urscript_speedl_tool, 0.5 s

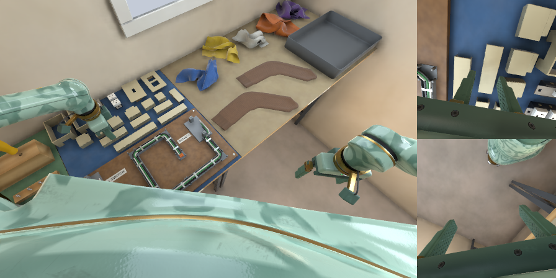R 330 531 141, 0 100 -1, -99 0 14, 110. L -370 591 327, 0 100 -1, -59 0 81, 38. Base. Camera 645, 0 89 45, 100 0 0

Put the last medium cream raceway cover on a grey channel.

speedl(in_tool([0.000, 0.000, 0.000, 0.00, 0.00, 0.00]), a=5) # right
rq_move(0) # right
speedl(in_tool([0.000, 0.010, 0.008, 0.01, -0.01, -0.07]), a=5) # left
rq_move(166) # left
set_base([0.000, 0.000, 0.000])
